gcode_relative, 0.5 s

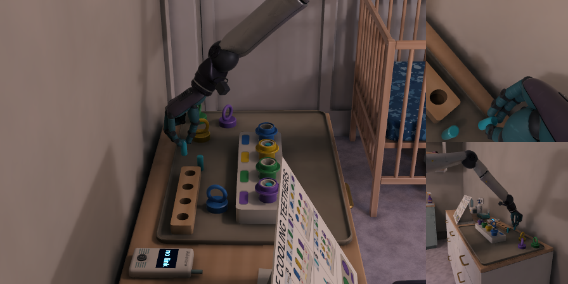R 769 -26 76, 1 -1 -100, 97 23 0, 8, tips 15 34 124, 23 58 125, 6 57 125, -10 40 61, -21 39 55. Base. Camera 665 1368 839, 2 -87 -48, -100 0 -4

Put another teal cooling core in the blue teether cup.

G91 G1 X-98.0 Y-20.0 Z47.3 A-0.1 B-0.2 C-8.9 S0.0
M100 (thumb) 0.9 4.2 -1.2
M100 (index) -0.1 -1.6 -0.5
M100 (middle) 0.5 -1.7 -0.4
M100 (ring) 0.2 0.4 -3.9
M100 (little) -0.9 0.9 -2.5
